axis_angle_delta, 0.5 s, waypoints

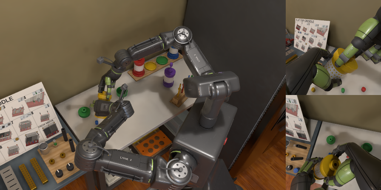R 530 -49 1089, -18 63 -75, 75 -41 -52, 61, tips 14 7 125, 24 83 125, 6 84 125, -10 43 56, -22 41 51. L 517 -13 1045, 31 -45 -83, -90 -41 -12, 51, tips 14 -14 125, 23 -80 125, 8 -81 125, -10 -43 56, -22 -41 51. Base. Camera -28 694 2148, 28 -60 -75, -88 -48 5

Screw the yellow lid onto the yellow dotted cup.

right position: -0.2 0.3 0.0; rotation: -0.19 0.64 -0.75 37.5; gripper: 4.6; thumb: 0.4 3.0 -0.4; index: -0.1 -1.4 -0.2; middle: -0.1 -1.5 -0.3; ring: 0.0 0.0 0.0; little: 0.0 0.0 0.0
left position: 0.1 0.0 0.0; rotation: 0.20 -0.63 0.75 17.5; gripper: 3.6; thumb: 0.8 -5.9 -2.9; index: -0.3 3.4 -1.0; middle: -0.2 3.1 -1.1; ring: 0.0 0.0 0.0; little: 0.0 0.0 0.0
base: 0.0 0.0 0.0
